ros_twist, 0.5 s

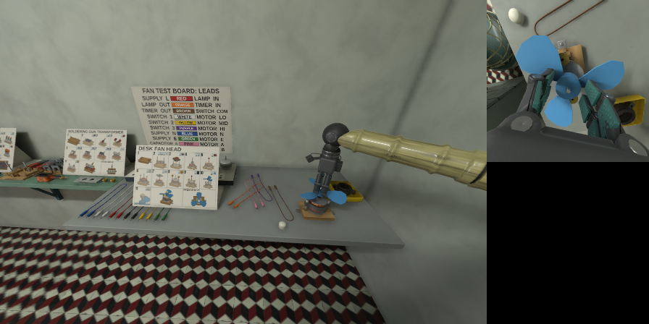R 719 -332 146, 0 0 -100, 84 -55 0, 56. Base. Camera 142 0 559, 89 1 -46, 1 -100 0

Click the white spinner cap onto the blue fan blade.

twist: {linear: {x: -0.017, y: 0.035, z: 0.080}, angular: {x: 0.00, y: 0.00, z: 0.00}}
gripper: {position: 0.042}
cmd_vel: {linear: {x: 0.000, y: 0.000}, angular: {z: 0.000}}
